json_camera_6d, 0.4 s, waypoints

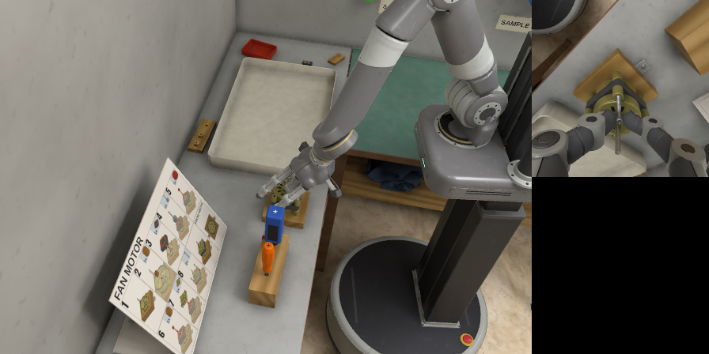R 93 33 1472, -24 47 85, -83 36 -43, 6, tips 0 -16 176, 30 110 167, 0 13 178, -30 110 167. Camera 1255, 3 -67 -74
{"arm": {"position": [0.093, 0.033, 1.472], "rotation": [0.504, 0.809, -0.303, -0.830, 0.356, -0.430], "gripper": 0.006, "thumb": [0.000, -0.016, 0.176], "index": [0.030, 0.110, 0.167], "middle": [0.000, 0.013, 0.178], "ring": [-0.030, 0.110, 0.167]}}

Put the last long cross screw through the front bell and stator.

{"arm": {"position": [0.093, 0.044, 1.484], "rotation": [0.514, 0.802, -0.305, -0.825, 0.364, -0.432], "gripper": 0.000, "thumb": [0.000, -0.014, 0.175], "index": [0.030, 0.110, 0.167], "middle": [0.000, 0.009, 0.177], "ring": [-0.030, 0.111, 0.167]}}
